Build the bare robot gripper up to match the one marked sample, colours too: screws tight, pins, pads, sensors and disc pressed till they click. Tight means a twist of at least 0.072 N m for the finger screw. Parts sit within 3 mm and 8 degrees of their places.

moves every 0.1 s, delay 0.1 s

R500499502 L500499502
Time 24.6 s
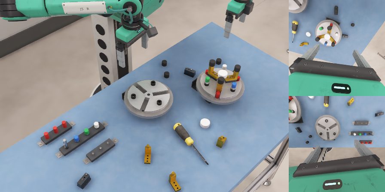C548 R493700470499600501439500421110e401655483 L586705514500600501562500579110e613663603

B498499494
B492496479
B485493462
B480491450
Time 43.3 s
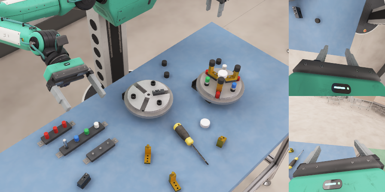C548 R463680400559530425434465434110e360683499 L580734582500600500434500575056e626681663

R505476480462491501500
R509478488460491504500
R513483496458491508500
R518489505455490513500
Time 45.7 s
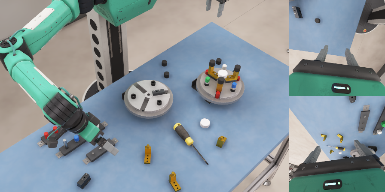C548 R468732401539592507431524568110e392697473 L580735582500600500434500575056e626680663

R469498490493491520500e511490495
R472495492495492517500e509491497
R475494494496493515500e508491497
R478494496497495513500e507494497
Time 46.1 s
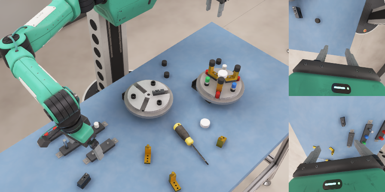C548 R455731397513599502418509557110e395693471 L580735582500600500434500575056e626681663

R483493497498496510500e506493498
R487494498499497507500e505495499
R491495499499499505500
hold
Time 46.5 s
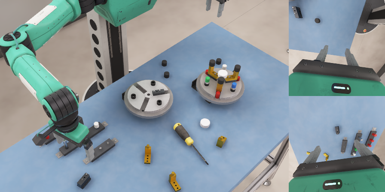C548 R449729396502600500415501553110e396691471 L580735582500600500434500575056e626681663

R499498501500500501500
hold
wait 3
R501498502
R501497503
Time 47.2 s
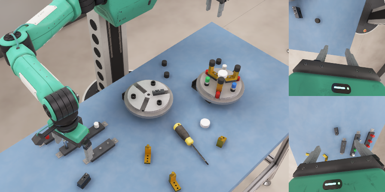C548 R448729395500600500415500553110e396691471 L580735582500600500434500575056e626681663

hold
hold
hold
R500506502500500500460
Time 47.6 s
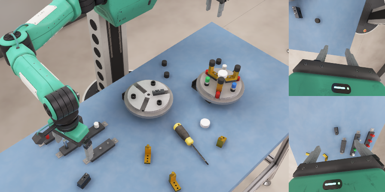C548 R449728396500600500415500553110e396691471 L580735582500600500434500575056e626681663

R500516502500500500460
R499532502500500500460
R499547501499500500460
R499555501499500500473
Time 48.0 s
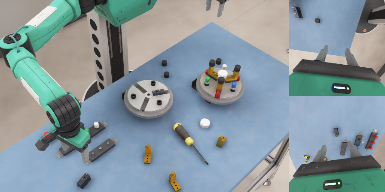C548 R449739396500600500415500553059e395693471 L580735582500600500434500575056e626681663

R500557501
R500549502
R500538502
R500525502
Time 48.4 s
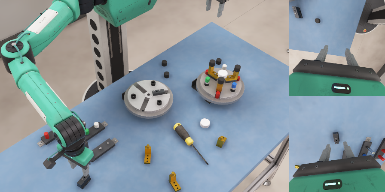C548 R448764396500600500415500553042e394702472 L580735582500600500434500575056e626681663

R500514501
R500505501
hold
hold
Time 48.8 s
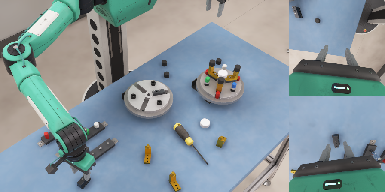C548 R448768396500600500415500553042e394703472 L580735582500600500434500575056e626681663

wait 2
R500503501
R501508500
R501514500
R501516501
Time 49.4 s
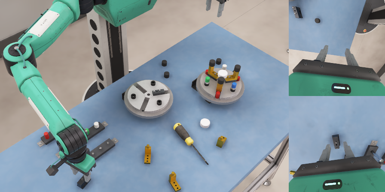C548 R449771396500600500415500553042e395704471 L580735582500600500434500575056e626681663

R501513501
R500508501
R500503501500501500500
hold
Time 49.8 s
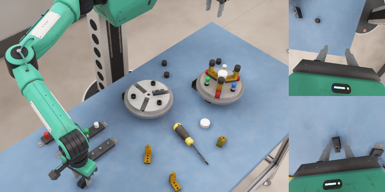C548 R449777396500600500415500553042e396706471 L580735582500600500434500575056e626681663

hold
R500498502500500500460
R500498502500500500460
R500499501500500500468
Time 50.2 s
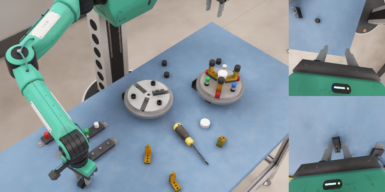C548 R449777396500600500416500554018e396706471 L580735582500600500434500575056e626681663

R499499501
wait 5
R499499501
hold
hold
hold
R500492501e503495498
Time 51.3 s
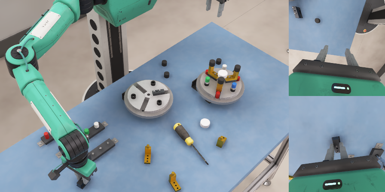C548 R449777396500600500416500554018e396706471 L580735582500600500434500575056e626681663

R502483503
R511474515500498499500
R522471529500496500500
R532475542500495500500
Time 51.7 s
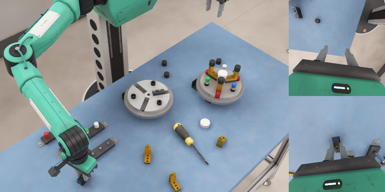C548 R452770399500600500415500552018e393702472 L580735582500600500434500575056e626681663

R539482550500494500500
R541486553500493500500
R543487553500493500500e506495497
R543486554501494500500e510494495
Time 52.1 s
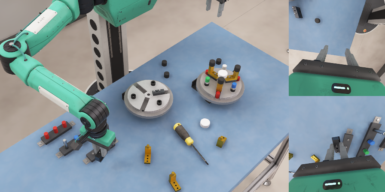C548 R466763417500600499411500545018e391701473 L580735582500600500434500575056e626681663

R542485554501494499500
R540485552500494499500
R538487548500494500500
R532490541501495500500
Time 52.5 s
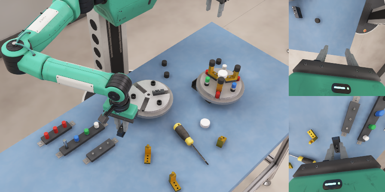C548 R484758440500600499407500537018e395699471 L580735582500600500434500575056e626680663

R526493533501496500500
R516495522500497500500
R509497514500498500500e510498497
R504498507e506498498
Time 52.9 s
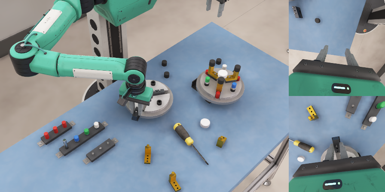C548 R495755454500600500405500531018e403699468 L580735582500600500434500575056e626680663

Re504499499
hold
hold
hold
R500500501
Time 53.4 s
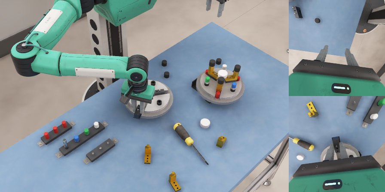C548 R496755455500600500405500530018e404698468 L580735582500600500434500575056e626680663

R500502502
R501504502
R501504501
R500504501
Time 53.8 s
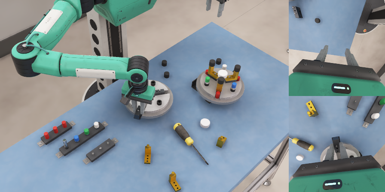C548 R497757456500600500405500530018e404699468 L580735582500600500434500575056e626680663

R500504502501500500500
R500504502
R501504501
R501504501
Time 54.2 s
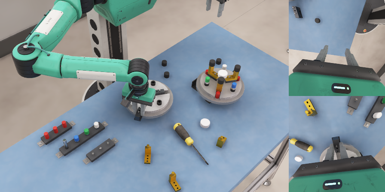C548 R497759456500600501405499530018e405700468 L580735582500600500434500575056e626680663

R500504502
R500504502500499500500
R500504502
R501503503
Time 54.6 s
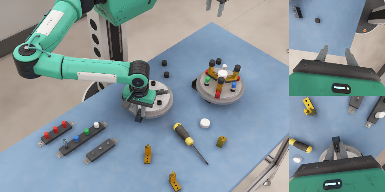C548 R497762456500600501404499529018e405701467 L580735582500600500434500575056e626680663

R501501504
R501501505
R501501507
R502501507
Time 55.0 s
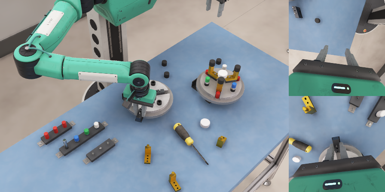C548 R498762458500600501404499529018e405701467 L580735582500600500434500575056e626680663

R502501507
R501500507
R501500507
R501500507
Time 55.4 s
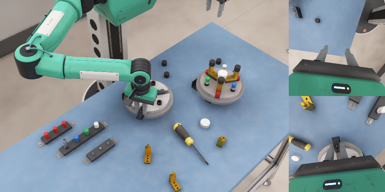C548 R499762460500600501404499530018e406701467 L580735582500600500434500575056e626680663

R502500507
R502500507
R501500507501500499500
R501500507
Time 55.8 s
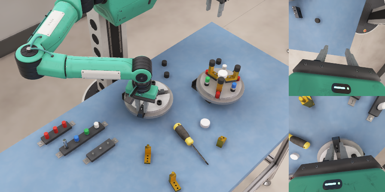C548 R500762463500600501404500529018e407701467 L580735582500600500434500575056e626680663

R501500507
R501500507
R502500506
R502500506
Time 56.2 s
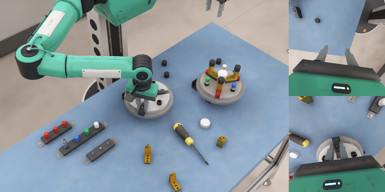C548 R500762465500600501404500529018e407701467 L580735582500600500434500575056e626680663

R501500507
R501499507
R501499507
R502499507e503498499
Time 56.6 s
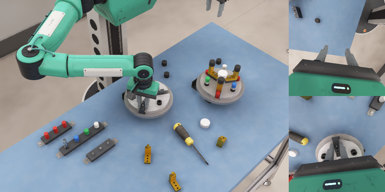C548 R501762467500600502404500530018e408701467 L580735582500600500434500575056e626680663

R502499507500500500500e505496498
R501499506
R501499506
R501499506
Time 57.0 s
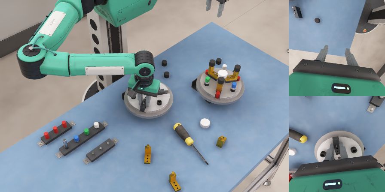C548 R502762470500600502404500530018e409700466 L580734582500600500434500575056e626681663

R501499507
R501499507
R502499506
R502499506
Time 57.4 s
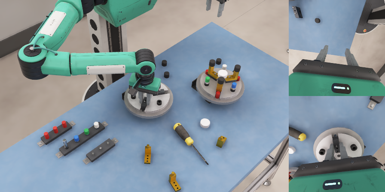C548 R502762472500600502404500530018e409701466 L580735582500600500434500575056e626681663

R501499505
R500499503
hold
hold
R500499502500500500512
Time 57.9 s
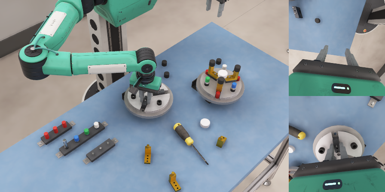C548 R503762473500600501404500530018e410701466 L580735582500600500434500575056e626681663

hold
hold
hold
R499496500
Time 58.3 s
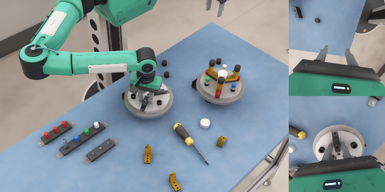C548 R503762473500600501404500530030e410701466 L580735582500600500434500575056e626681663

R499490500
R491483499500503500500
R478480496500509500500
R462484493500516500500
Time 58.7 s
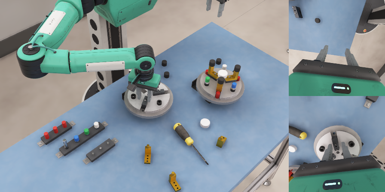C548 R499756472500600501407499535030e405699467 L580735582500600500434500575056e626681663

R447493489500522500500
R439501487500525500503
R437505487500526500500e445500530
R438507487500526501500
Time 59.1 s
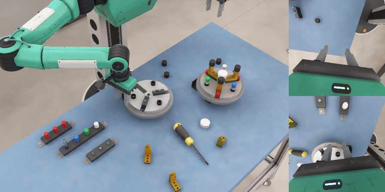C548 R474755467501600501425500566033e381699478 L580734582500600500434500575056e626681663

R439509487499526501500
R440512487499525501500
R439512487500525501500
R442513488500524500500
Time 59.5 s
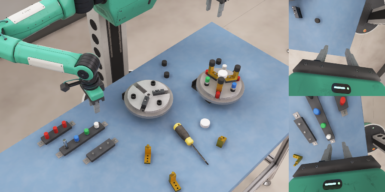C548 R451759462500600501451500587033e366699491 L580735582500600500434500575056e626680663

R448512489499522500500
R456510491499519501500e480500526
R464508493499515501500e486502520
R474506495500511500500e490501514
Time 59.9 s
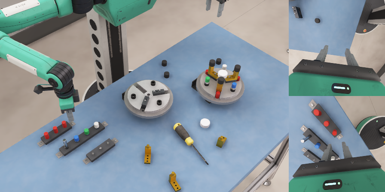C548 R430765457500600500481500598033e353699506 L580735582500600500434500575056e626681663

R484503497500507500500e495499507
R491501499e497499504
R497500500499501500500e499501501
R500499501
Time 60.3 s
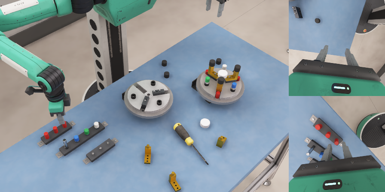C548 R423767455500600500490500599033e350699511 L580735582500600500434500575056e626680663

hold
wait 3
R501499501
hold
hold
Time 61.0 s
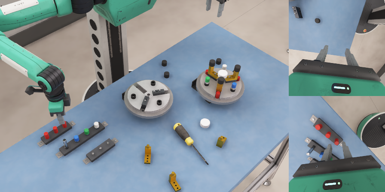C548 R423767455500600500490500600033e349699511 L580735582500600500434500575056e626680663

hold
R501507501
R501515501
R501517501
